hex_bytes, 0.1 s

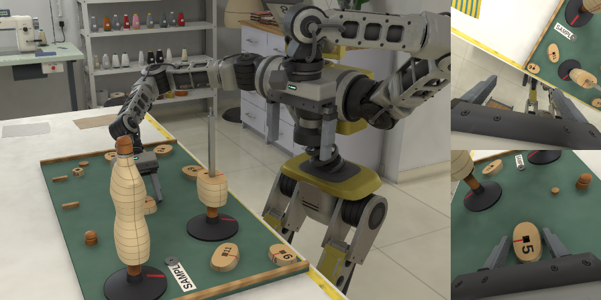R -201 586 1114, 32 67 -67, -90 0 -43, 65. L 130 326 836, 0 100 0, -67 0 74, 110. Base. Camera 613, 0 38 93, 100 0 0

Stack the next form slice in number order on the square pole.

8008008008008008006D9800800800800800800000800800800
